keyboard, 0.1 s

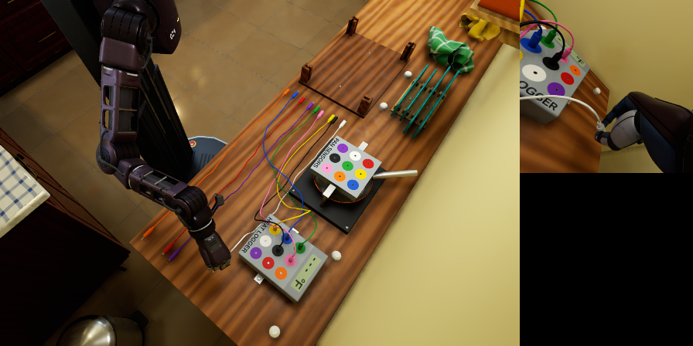R -117 822 160, -9 97 -22, 64 -11 -76, 3, tips 13 28 104, 13 50 105, 5 38 55, -8 34 49, -18 34 44. Base. Camera 942, -1 89 46, 100 2 0

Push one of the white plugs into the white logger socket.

> d5 r7 w6 i2 e1 l3 x3
